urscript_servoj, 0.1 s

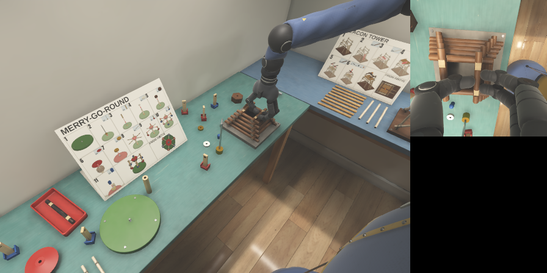R joints 113 35 -117 110 -71 13 -31, 727 -179 97, 0 0 -100, -97 -23 0, 8, tips 0 -19 159, 15 12 160, -15 12 161. Torso joints 568. Base. Camera 206 468 783, 57 -39 -72, -55 -84 1
servoj([1.9681, 0.6167, -2.0453, 1.9187, -1.2416, 0.2192, -0.5454])
rq_move(241)
set_thumb([0.000, -0.019, 0.159])
set_index([0.015, 0.012, 0.160])
set_middle([-0.015, 0.012, 0.161])
set_torso([0.568])
set_base([0.000, 0.000, 0.0000])

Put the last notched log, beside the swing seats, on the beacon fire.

servoj([1.9682, 0.6162, -2.0454, 1.9196, -1.2423, 0.2187, -0.5439])
rq_move(224)
set_thumb([0.000, -0.025, 0.159])
set_index([0.015, 0.019, 0.160])
set_middle([-0.015, 0.020, 0.161])
set_base([0.000, 0.000, -0.0003])
